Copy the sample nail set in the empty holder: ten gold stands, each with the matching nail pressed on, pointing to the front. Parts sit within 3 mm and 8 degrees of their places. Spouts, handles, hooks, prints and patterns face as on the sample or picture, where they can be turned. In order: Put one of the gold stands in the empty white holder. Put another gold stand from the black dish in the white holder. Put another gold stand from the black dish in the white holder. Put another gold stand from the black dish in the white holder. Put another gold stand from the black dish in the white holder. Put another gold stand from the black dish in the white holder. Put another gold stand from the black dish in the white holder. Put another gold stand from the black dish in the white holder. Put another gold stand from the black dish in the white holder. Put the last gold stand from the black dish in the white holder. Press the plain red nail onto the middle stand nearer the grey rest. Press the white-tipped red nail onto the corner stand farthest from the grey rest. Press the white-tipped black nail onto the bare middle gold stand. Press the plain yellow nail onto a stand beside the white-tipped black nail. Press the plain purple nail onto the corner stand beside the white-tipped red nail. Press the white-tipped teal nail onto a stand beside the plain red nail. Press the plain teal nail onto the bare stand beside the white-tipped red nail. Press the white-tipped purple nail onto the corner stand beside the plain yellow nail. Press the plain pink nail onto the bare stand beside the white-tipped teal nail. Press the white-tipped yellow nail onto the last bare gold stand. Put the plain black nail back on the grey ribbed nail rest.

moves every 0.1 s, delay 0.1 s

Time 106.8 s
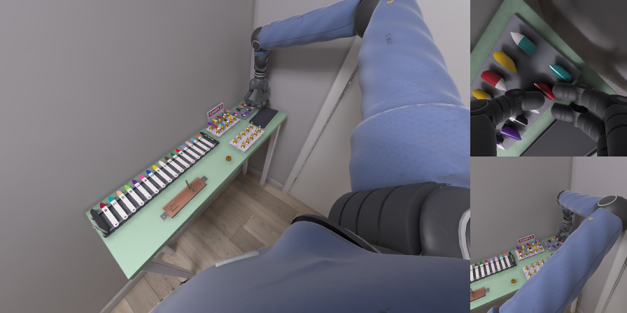C550 R538635470498600496600502505006t500484659i515513660m485513660e602513389

Rt500504500i500495500m500495500
R499495499t500504500i500495500m500495500
R499494499t500504500i500499500
R500495499t500500499i500499499m500499500
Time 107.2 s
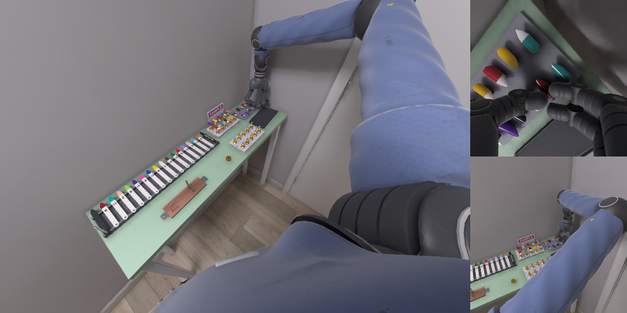C550 R538633470498600496600502507000t500488660i515510661m485507660e602514389

Rt500501498i500498498m500500499
hold
Ri500498499
R499497498500501500500
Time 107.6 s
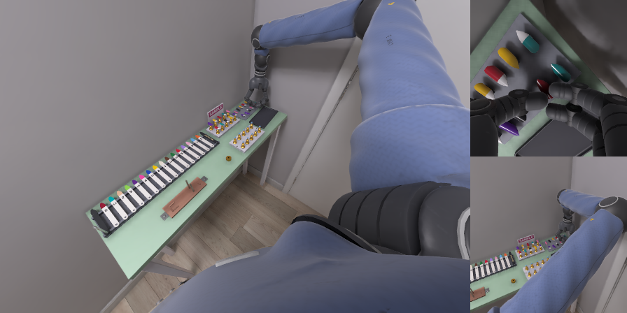C550 R538633471498600496600502507000t500488658i515510660m485507659e602513389

R498493494501506500500t500502499i500497499m500499500
R496489490501513500500
R494488483500522500500t500503498
R492489478500530500500i500496498
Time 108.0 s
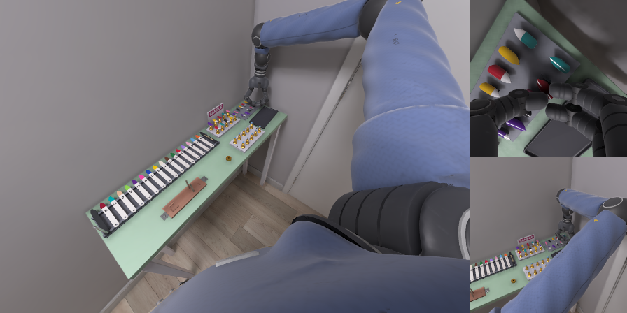C550 R536630467497600497599502487000t500488658i515510661m485506659e606513387

R491492476500533499500
R491493475499533499500
R491494475499532500500
R491495475500532500500
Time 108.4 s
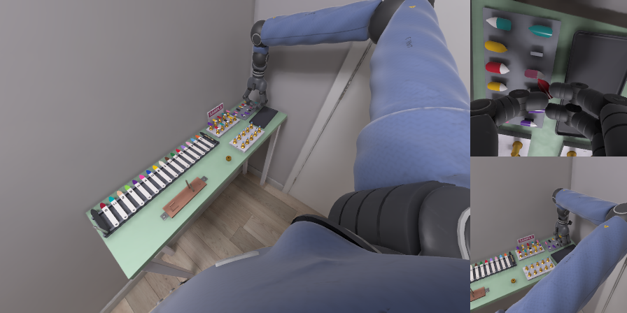C550 R533628456497600499580502441000t500488658i515510661m485506659e614516385

R490495475500533500500e508504497
R491495475499533500500e503493497
R491495475499533500500e502492497
R490494475499533500500
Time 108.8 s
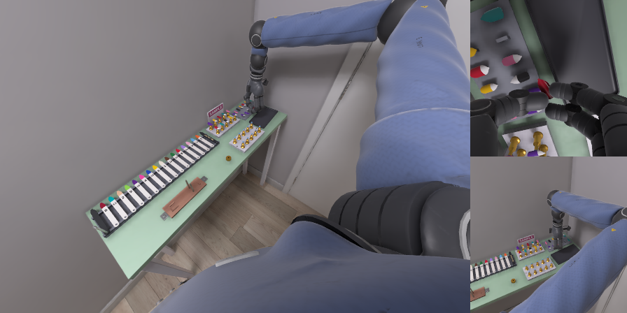C550 R529626446497600500542502409000t500488658i515510661m485506659e617514383

R491495474499533499500
R491495475499533500500e502497498
R491495475499533500500e500489497
R491494475499533500500e499495499
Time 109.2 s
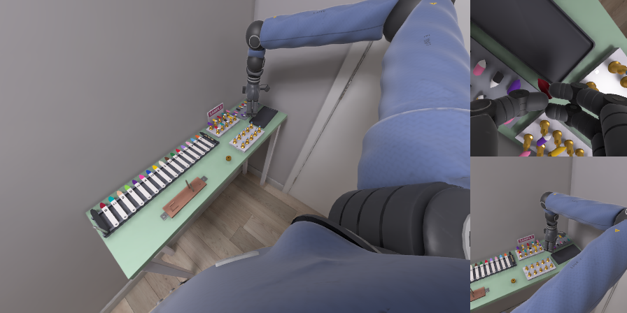C550 R525624435497600501492501400000t500488658i515510661m485506659e619512381

R491495475499533500500e501502500
R491495475499533500500e501502500
R491495475499532500500e499491498
R490495475499533500500e498489498
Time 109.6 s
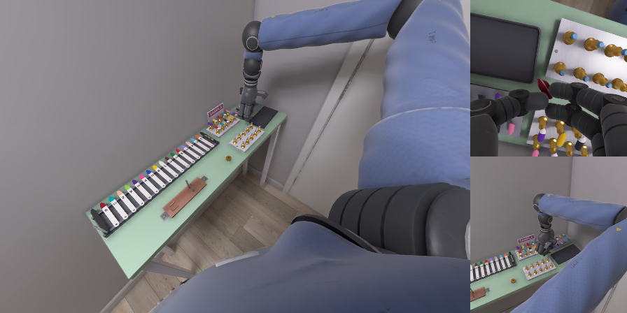C550 R521623425498600502445500416000t500488658i515510661m485506659e619510381

R490495475499533500500e499498500
R491496475499532500500e501504501
R492497475499532501500e500505501
R492500476499532501500e500505501
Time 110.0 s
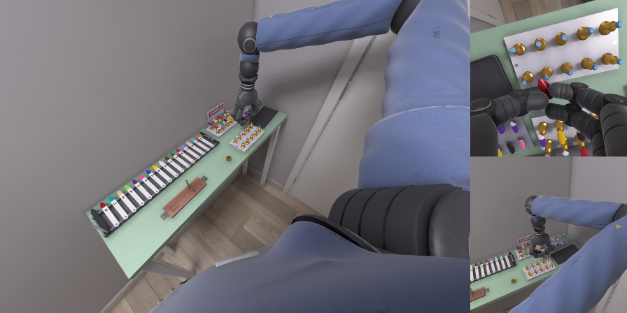C550 R518622414499600502412500453000t500488658i515510661m485506659e619509381

R493503481499526500500
R494505487499517500500
R497503493499509500500
hold
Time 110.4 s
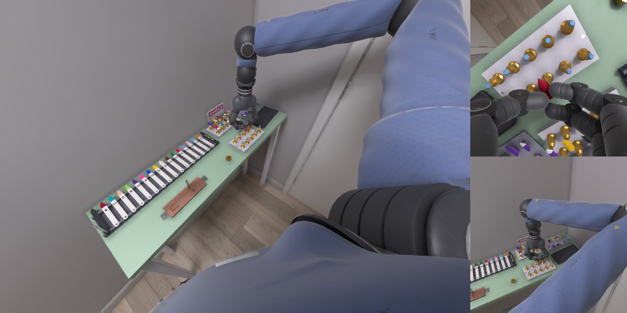C550 R516624408499600501402499480000t500488658i515510661m485506659e618510382

hold
hold
R498501499500495502500
R497503499500491502500
